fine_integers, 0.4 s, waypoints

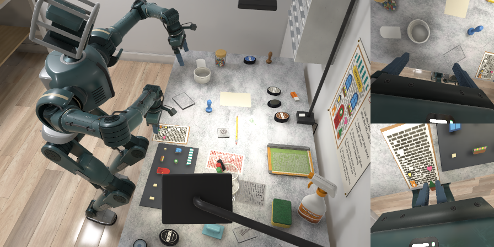R 358 -63 58, 0 -1 -100, 3 -100 1, 17. L 414 312 183, 27 0 -96, 0 -100 0, 110. Base. Camera 663 -948 1086, -13 67 -73, 98 18 -2
35811,-6337,5764,31320,402,-42,1689,41441,31203,18310,-31119,-35,-4261,11000,0,0,0

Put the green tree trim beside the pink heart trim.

35747,-6455,2471,31382,604,-120,1201,41432,31219,18325,-31115,-34,-4261,11000,5,-11,-2
